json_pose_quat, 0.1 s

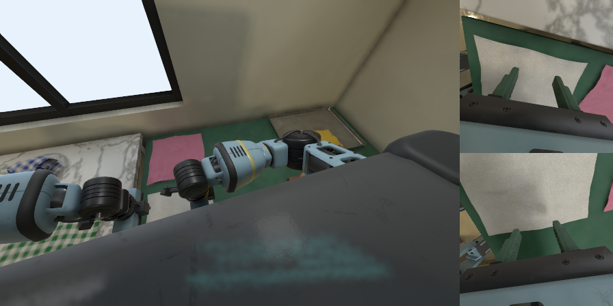R 294 18 73, 0 -1 -100, 100 -5 0, 58. L 307 210 72, 1 -1 -100, 100 -6 1, 62. Base. Camera 114 -21 608, 56 -17 -81, -29 -96 0
{"right": {"position": [0.294, 0.018, 0.073], "rotation": [0.002, 0.726, 0.688, -0.003], "gripper": 0.058}, "left": {"position": [0.307, 0.210, 0.072], "rotation": [0.005, 0.729, 0.685, 0.000], "gripper": 0.062}, "base": [0.000, 0.000, 0.000]}

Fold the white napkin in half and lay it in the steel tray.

{"right": {"position": [0.286, 0.023, 0.053], "rotation": [0.001, 0.726, 0.688, -0.002]}, "left": {"position": [0.299, 0.215, 0.052], "rotation": [0.005, 0.728, 0.686, 0.001]}}
